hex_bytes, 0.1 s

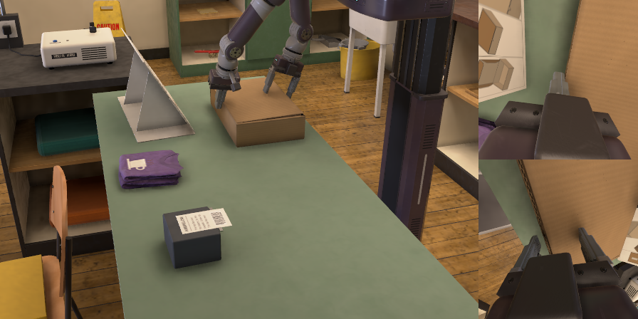R 126 731 1893, -34 94 -9, -90 -35 -24, 78. L -77 742 1820, -22 95 23, 96 16 24, 0. Base. Camera 815, 0 47 89, 100 1 0

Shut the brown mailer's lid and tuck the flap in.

8007F381D8008008002C2800800800800800800FFF800800800
